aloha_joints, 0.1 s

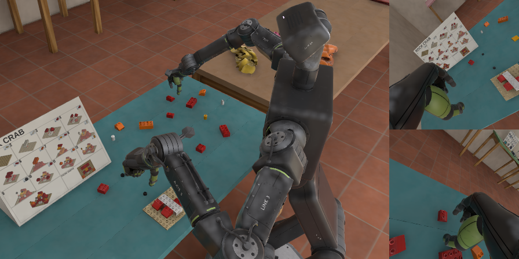R joints 87 56 -124 72 -127 42 -94, 560 -491 90, -1 -1 -100, 76 -65 0, 29, tips 15 16 124, 15 77 125, 7 44 74, -10 40 66, -21 39 59. L joints 58 82 -43 128 84 -70 19, 401 287 335, 0 0 -100, -90 44 0, 22, tips 15 -21 124, 15 -73 125, 6 -44 74, -10 -40 66, -22 -40 59. Torso joints 475. Base. Camera 93 977 1164, 18 -74 -65, -96 -27 4
[1.005, 1.430, -0.743, 2.226, 1.472, -1.213, 0.335, 0.23, 0.015, -0.021, 0.124, 0.015, -0.073, 0.125, 0.006, -0.044, 0.074, -0.010, -0.040, 0.066, -0.022, -0.040, 0.059, 1.518, 0.972, -2.165, 1.264, -2.211, 0.736, -1.633, 0.31, 0.015, 0.016, 0.124, 0.015, 0.077, 0.125, 0.007, 0.044, 0.074, -0.010, 0.040, 0.066, -0.021, 0.039, 0.059, 0.475, 0.000, 0.000, 0.000]

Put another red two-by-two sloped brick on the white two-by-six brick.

[1.004, 1.431, -0.744, 2.227, 1.471, -1.213, 0.336, 0.24, 0.015, -0.021, 0.124, 0.015, -0.073, 0.125, 0.006, -0.044, 0.075, -0.010, -0.040, 0.066, -0.021, -0.040, 0.059, 1.426, 0.950, -2.124, 1.077, -2.019, 0.482, -2.043, 0.31, 0.015, 0.016, 0.124, 0.015, 0.078, 0.125, 0.007, 0.044, 0.074, -0.010, 0.041, 0.066, -0.021, 0.039, 0.060, 0.476, 0.000, 0.000, 0.000]
